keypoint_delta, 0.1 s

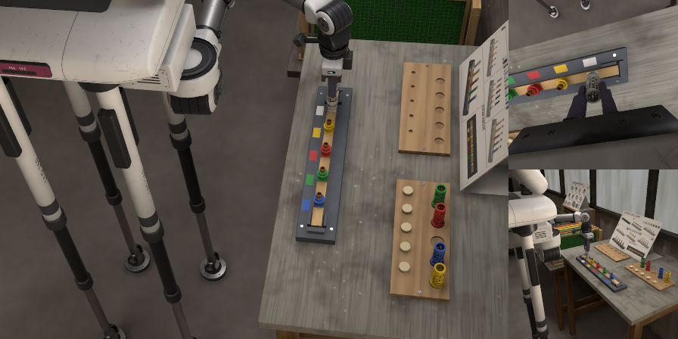R 99 1366 1336, 0 100 0, 16 0 99, 23. Base. Camera 2352, -6 78 62, 100 7 0

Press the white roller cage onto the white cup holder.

R500505500502500510498500490
